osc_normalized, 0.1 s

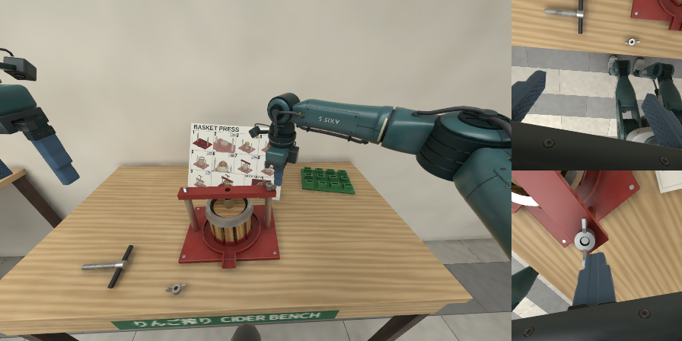R 547 -87 223, 0 0 -100, 91 -42 0, 0. L 364 326 392, -1 -1 -100, -15 -99 1, 110. Base. Head -2 34. Camera 118 -4 552, 83 -3 -56, -4 -100 0

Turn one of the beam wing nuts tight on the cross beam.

[-0.042, 0.045, -0.001, 0.001, 0.003, -0.016, 1.00, 0.000, 0.000, 0.000, 0.000, 0.000, 0.000, -1.00, 0.000, 0.000, 0.000, 0.000, 0.000]
